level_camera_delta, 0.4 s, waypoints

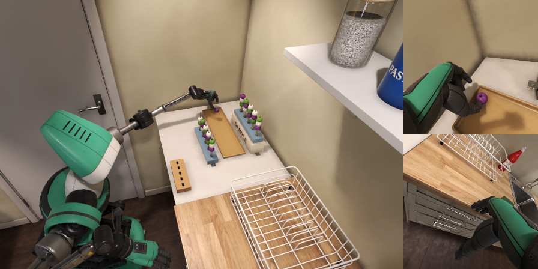R -172 896 354, 0 100 0, 100 0 8, 96, tips 15 -12 123, 21 106 124, 4 106 125, -13 107 122, -28 104 102. L 91 954 1347, 39 92 6, -40 23 -89, 32, tips 15 -15 124, 15 -79 125, 6 -44 74, -10 -41 66, -21 -39 60. Base. Camera 988, 0 67 74, 100 0 0

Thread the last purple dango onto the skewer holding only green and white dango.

R500500500 L508520498500500500492t500495500i500505500m500500499r500500499l500500500 B500500500
